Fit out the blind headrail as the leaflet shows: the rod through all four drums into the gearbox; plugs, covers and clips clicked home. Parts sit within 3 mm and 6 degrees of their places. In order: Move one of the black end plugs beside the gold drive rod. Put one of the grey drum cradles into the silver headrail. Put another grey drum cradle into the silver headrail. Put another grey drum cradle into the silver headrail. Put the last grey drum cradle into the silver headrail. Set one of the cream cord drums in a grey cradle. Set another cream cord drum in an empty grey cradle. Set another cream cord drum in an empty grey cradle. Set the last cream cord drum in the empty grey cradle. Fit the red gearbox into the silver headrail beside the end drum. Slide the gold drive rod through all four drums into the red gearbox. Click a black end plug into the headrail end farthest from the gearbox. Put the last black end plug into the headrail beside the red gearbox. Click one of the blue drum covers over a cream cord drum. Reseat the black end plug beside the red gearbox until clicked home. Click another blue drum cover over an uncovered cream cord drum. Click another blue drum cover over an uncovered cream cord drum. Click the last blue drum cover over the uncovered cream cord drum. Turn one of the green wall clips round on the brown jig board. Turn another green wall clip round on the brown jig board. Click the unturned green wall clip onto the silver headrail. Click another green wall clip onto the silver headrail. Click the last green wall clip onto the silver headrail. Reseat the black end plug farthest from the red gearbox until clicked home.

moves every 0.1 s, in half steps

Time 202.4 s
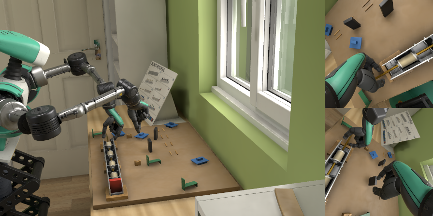C517 R468635625515599499507500600011t514529624i516566625m507543574r490541565l478539560e399599549 L431656660452587488415450480012t515472624i515433625m507456567r490459560l478460554e389586733

Lr500500504
Lm500500502r500500502l500500502
Lm500500502r500500502
Lm500500502
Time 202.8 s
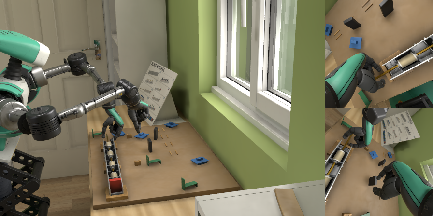C517 R468635625515599499507500600011t514529624i516566625m507543574r490541565l478539560e399599549 L431656660452587488415450480013t515473624i515433625m506456571r490459565l478461558e389586733

L498500504502500493500m500500502r500500501l500500501
L493498511505500481500m500500502e487476516
L489496521505500471500m500500502e480468523
L485496532507500467500l501500501
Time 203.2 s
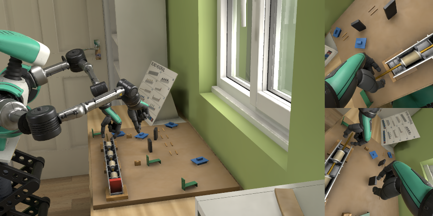C517 R468635625515599499507500600011t514529624i516566625m507543574r490541565l478539560e399599549 L431656663466594491409465479013t515473624i515433625m506457574r490459566l478461559e387582736

L483496539507500464500
L482498545509500463500
L482498548509500463500
L482498548507500464500e469484535
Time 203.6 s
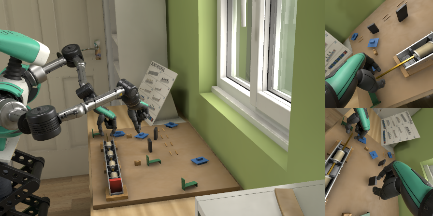C517 R468635625515599499507500600011t514529624i516566625m507543574r490541565l478539560e399599549 L428656673493600497403492478013t515473624i515433625m506457574r490459566l479461560e380577744

L482498545507500464500e472488529
L482500542507500467500e475492527
L492500532506502475500
L509498518506502488500
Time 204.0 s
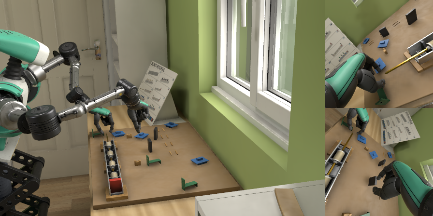C517 R468635625515599499507500600011t514529624i516566625m507543574r490541565l478539560e399599549 L427656681514599500403514479013t515473624i515433625m506457574r490459566l479461560e375576751

L522498508504504499500
L522498503504504502500
L516498498
L507498489
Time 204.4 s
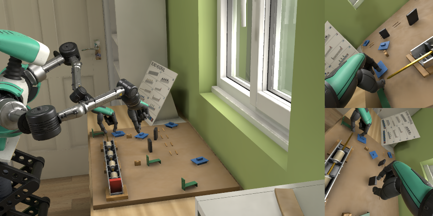C517 R468635625515599499507500600011t514529624i516566625m507543574r490541565l478539560e399599549 L431656681514599502403514481013t515473624i515433625m506457574r490459566l479461560e376576750

L504500479
L505500468
L509500463501500502500e524496466
L510500461500500503500e523496464
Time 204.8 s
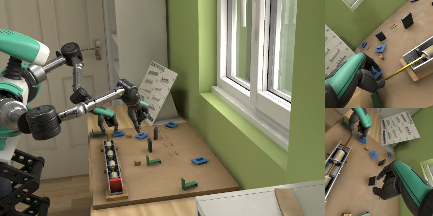C517 R468635625515599499507500600011t514529624i516566625m507543574r490541565l478539560e399599549 L432656674513599503403513481013t514473624i515433625m506457574r490459566l479461560e380576745

L509500463498500507500t501500501e520498467
L509502463497500510500
L511500463497500512500t501499501
L510500464497500515500
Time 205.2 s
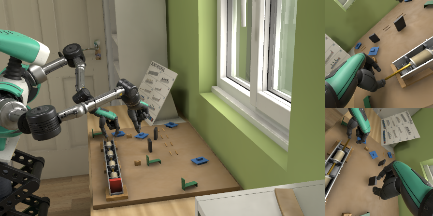C517 R468635625515599499507500600011t514529624i516566625m507543574r490541565l478539560e399599549 L434656666505600501402505481013t515473625i515433625m506457574r490459566l479461560e384576738

L509500463497500512500
L509500463498500507500
L509500463
L507500464t501500499e514500463
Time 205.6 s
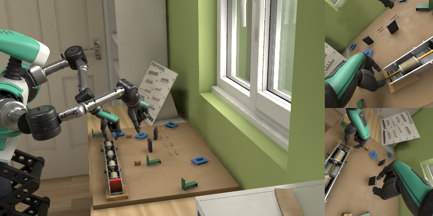C517 R468635625515599499507500600011t514529624i516566625m507543574r490541565l478539560e399599549 L436657659500600500402500481012t515472625i515433625m506457574r490459566l479461560e387578732

L505498471
L503498485
hold
hold
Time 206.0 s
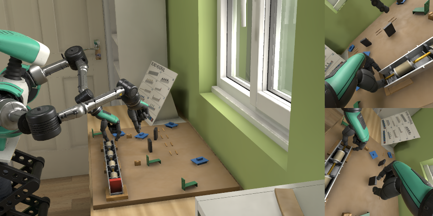C517 R468635625515599499507500600011t514529624i516566625m507543574r490541565l478539560e399599549 L436656656500600500402500481012t515472624i515433625m506457574r490459566l479461560e389578728

Lt500500501
L500500497
L501500492
L501500489
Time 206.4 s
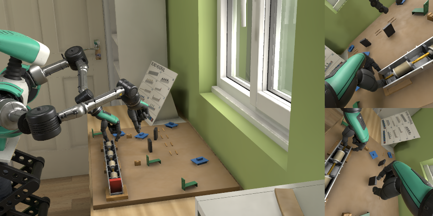C517 R468635625515599499507500600011t514529624i516566625m507543574r490541565l478539560e399599549 L436657654500600500402500481013t515473625i515433625m506457574r490459566l479461560e389578728

L503498488t500500499
L503498488
L501500489
L501500489
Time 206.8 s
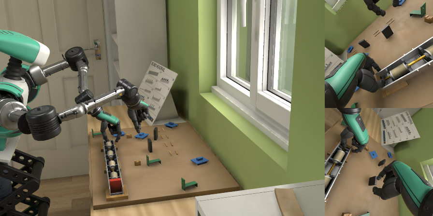C517 R468635625515599499507500600011t514529624i516566625m507543574r490541565l478539560e399599549 L437656652500600500402500481013t515473624i515433625m506457574r490459566l479461560e390578725

L503500488
L503500488
L501500489
L501498492
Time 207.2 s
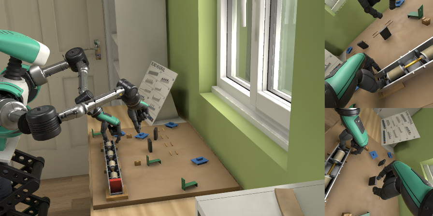C517 R468635625515599499507500600011t514529624i516566625m507543574r490541565l478539560e399599549 L438657650500600500402500481013t514473624i515433625m506457574r490459566l479461560e390579723

L501498494
hold
hold
L500500503t503500501
L498498507
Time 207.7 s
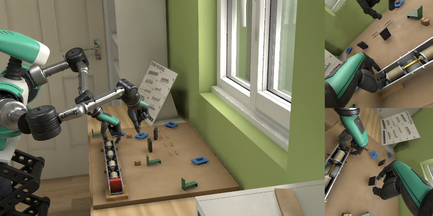C517 R468635625515599499507500600011t514529624i516566625m507543574r490541565l478539560e399599549 L438656649500600500402500481013t513473624i515433625m506457574r490459566l479461560e391579723

L498486507
L500472503t502500500
L500464500e492480503
L500462503t499500499e489478506
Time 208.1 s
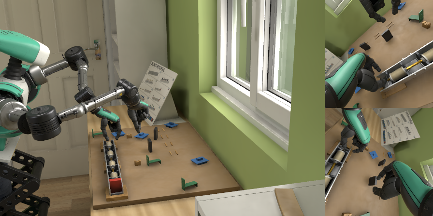C517 R468635625515599499507500600011t514529624i516566625m507543574r490541565l478539560e399599549 L437652650500600500402500481013t516473625i515433625m506457574r490459566l479461560e389577724

L504458512503504500500t499500500e489480511
L511462524503508500500e486484524
L526472549504512502500
L534490575507516502500
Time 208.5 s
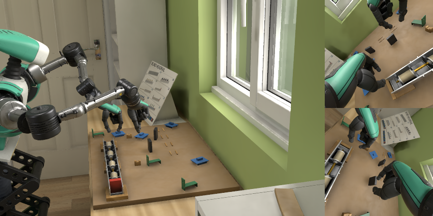C517 R468635625515599499507500600011t514529624i516566625m507543574r490541565l478539560e399599549 L440644656500600502401500486013t515473625i515433625m506457574r490459566l479461560e386574730

L544498595508520501500
L549500604510522500500e468508569
L549500607510522500500e467508562
L546498604509522498500e468512556
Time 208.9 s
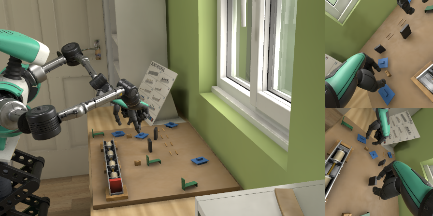C517 R468635625515599499507500600011t514529624i516566625m507543574r490541565l478539560e399599549 L450644677499600509400499501013t515473625i515433625m506457574r490459566l479461560e380576744

L542500592509520498500e473516547
L535502577507516499500e476512537
L527500557504512499500
L518498539503508498500
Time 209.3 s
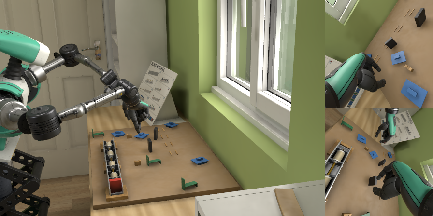C517 R468635625515599499507500600011t514529624i516566625m507543574r490541565l478539560e399599549 L458644694501599514401499513013t515473625i515433625m506457574r490459566l479461560e375578752

L509498521
hold
hold
hold
B500497500
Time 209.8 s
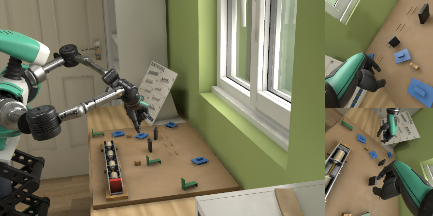C517 R468635625515599499507500600011t514529624i516566625m507543574r490541565l478539560e399599549 L460644696502599515401500515013t515473625i515433625m506457574r490459566l479461560e375579753

B500488500
B499475499
B499462498
R500500490503500500500 B499452498
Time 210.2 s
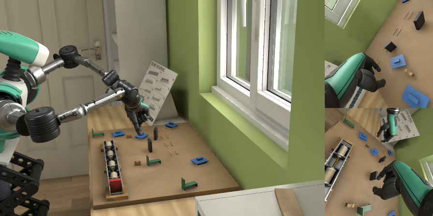C517 R469635616515599498508501600011t514529624i516566625m507544574r490541565l478539560e400599539 L461644687502599514401500515013t515473625i515433625m506457574r490459566l479461560e376579743

B499445498
B499442498
R500500500 B499442499
B499446499
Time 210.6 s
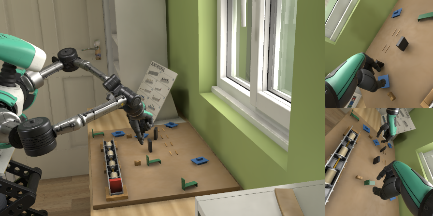C517 R474635591515599499508500600011t514529624i516566625m507543574r490541565l478539560e404599515 L466644662502599515401500516013t515473625i515433625m506457574r490459566l479461560e381579720

B499452498
B499462498
L498500504 B499474499
B500487500
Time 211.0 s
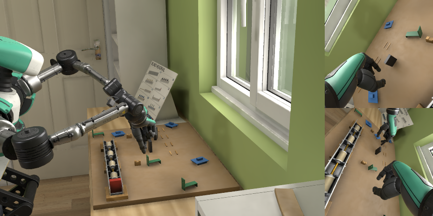C517 R476635574515599500509499600011t514529624i516566625m507543574r490541565l478539560e406599499 L469644645502599515401500516013t515473625i515433625m506457574r490459566l479461560e384579703

hold
hold
hold
hold
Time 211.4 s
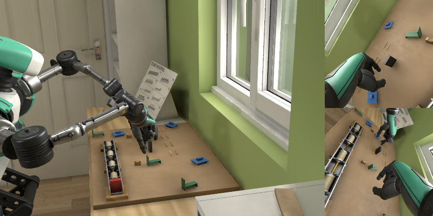C517 R477635574515599499508500600011t514529624i516566625m507544574r490541565l478539560e407599498 L469644645502599514401500516013t515473625i515433625m506457574r490459566l479461560e385579702

L511496517t500499500
L524496540t500496499i501502500
L538498561t500492498i501506499m500500498r500500498l500500498
L547500572t500499500i499500500m500500501r500501500l500501500
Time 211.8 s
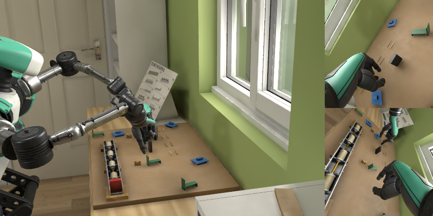C517 R477635574515599499508500600011t514529624i516566625m507543574r490541565l478539560e407599498 L473644652502599515401500516008t516469624i516435625m506457573r490459565l479461559e384580704

L548500574t500497499i500503499m500500499r500500499l500500499
L543498568t499504501i499498501m500500501r500500501l500500501e501512504
L535498554e504508499
L524498540e502502499
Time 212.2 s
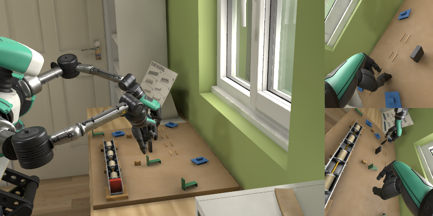C517 R477635574515599499508500600011t514529624i516566625m507543574r490541565l478539560e407600498 L483644666502599514401499516009t515470624i515435626m507457574r490460565l479461559e384584705

L512498521e502500499
Lt500501500e500500500
hold
hold
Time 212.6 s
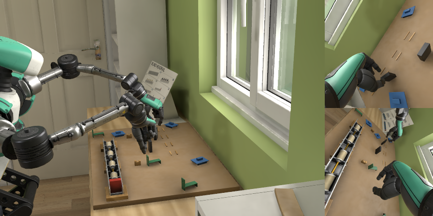C517 R477635574515599499508500600011t514529624i516566625m507543574r490541565l478539560e407599498 L484644669502599514401500516011t515472624i515434626m507457574r490460566l479461560e384584705

L500502503502498499500
L500508503
L500516503
L498524501
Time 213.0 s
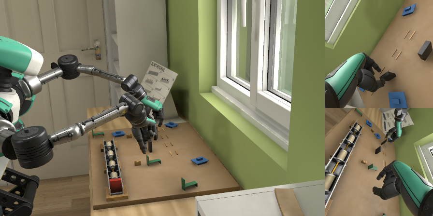C517 R477635574515599499508500600011t514529624i516566625m507543574r490541565l478539560e407599498 L485646669503599515401500515011t515472624i515434626m507457574r490460566l479461560e384584705

L500526500
L500522500
L500516500
L498510501
